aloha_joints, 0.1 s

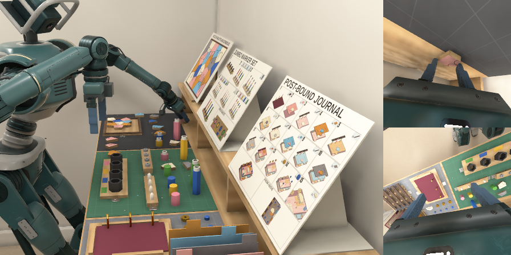R joints 111 81 -83 127 -71 109 -131, 311 -332 290, 1 0 -100, 0 100 0, 110. L joints 88 65 -124 69 -117 33 -113, 549 589 21, 47 35 -81, -58 81 1, 46. Torso joints 392. Base. Camera 550 -1457 652, 2 95 -31, 100 -1 2
[1.543, 1.127, -2.172, 1.213, -2.044, 0.579, -1.977, 0.42, 1.934, 1.418, -1.457, 2.220, -1.239, 1.902, -2.281, 1.00, 0.392, 0.000, 0.000, 0.000]

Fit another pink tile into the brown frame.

[1.543, 1.127, -2.172, 1.213, -2.044, 0.579, -1.977, 0.35, 1.934, 1.417, -1.457, 2.220, -1.239, 1.902, -2.281, 1.00, 0.392, 0.000, 0.000, 0.000]
